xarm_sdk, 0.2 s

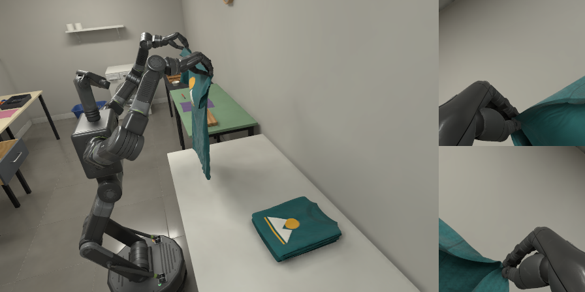R 515 -240 1553, 73 11 -67, 66 10 74, 0, tips 16 37 125, 21 50 126, 8 49 126, -11 42 119, -28 49 109. L 511 246 1579, 73 -15 -67, -65 13 -75, 0, tips 15 -41 125, 22 -51 126, 4 -49 126, -12 -47 122, -28 -49 109. Base. Camera 270 -1289 1817, 21 84 -50, 96 -28 -7
right.set_servo_cartesian([515.1, -240.2, 1553.2, 132.1, 0.0, 98.6])
right.set_gripper_position(0)
right.move_thumb(15.7, 37.3, 125.4)
right.move_index(21.4, 49.8, 125.5)
right.move_middle(7.9, 48.6, 125.6)
right.move_ring(-11.3, 42.4, 119.1)
right.move_little(-28.0, 48.7, 109.1)
left.set_servo_cartesian([511.2, 246.3, 1579.3, -131.8, -0.2, -101.8])
left.set_gripper_position(0)
left.move_thumb(14.9, -40.6, 124.9)
left.move_index(21.6, -50.9, 125.9)
left.move_middle(3.9, -49.3, 125.9)
left.move_ring(-12.4, -46.5, 121.9)
left.move_little(-27.6, -49.2, 109.2)
base.move(0.0, 0.0, 0.0)

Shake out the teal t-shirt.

right.set_servo_cartesian([521.5, -238.4, 1551.1, 132.4, 0.0, 98.6])
right.set_gripper_position(1)
right.move_thumb(20.1, 79.0, 102.3)
right.move_index(18.4, 26.5, 113.7)
right.move_middle(4.7, 37.3, 119.3)
right.move_ring(-11.3, 42.3, 119.1)
right.move_little(-27.9, 49.1, 109.0)
left.set_servo_cartesian([517.7, 247.9, 1576.9, -132.0, -0.2, -101.8])
left.move_thumb(20.1, -80.5, 102.3)
left.move_index(18.4, -26.8, 113.8)
left.move_middle(5.1, -37.0, 119.3)
left.move_little(-27.5, -49.7, 109.2)
base.move(44.0, 8.7, 0.0)
